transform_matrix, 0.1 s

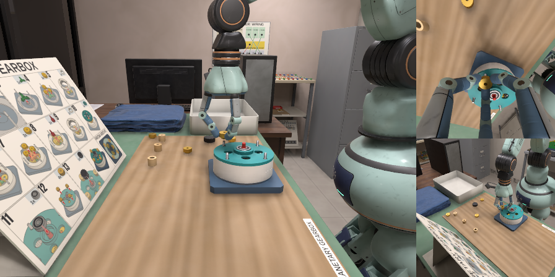R 361 126 106, 0 1 -100, -100 -10 0, 19, tips 0 -18 145, 15 9 145, -15 9 145. Base. Camera 286 726 288, 18 -93 -31, -98 -19 1
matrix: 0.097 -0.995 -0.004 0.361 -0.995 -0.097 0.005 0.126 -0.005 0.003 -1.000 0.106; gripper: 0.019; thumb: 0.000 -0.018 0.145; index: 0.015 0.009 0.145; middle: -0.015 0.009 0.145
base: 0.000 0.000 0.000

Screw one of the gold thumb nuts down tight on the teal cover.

matrix: 0.097 -0.995 -0.003 0.361 -0.995 -0.097 0.005 0.126 -0.006 0.002 -1.000 0.101; gripper: 0.005; thumb: 0.000 -0.009 0.142; index: 0.006 0.003 0.140; middle: -0.005 0.003 0.140
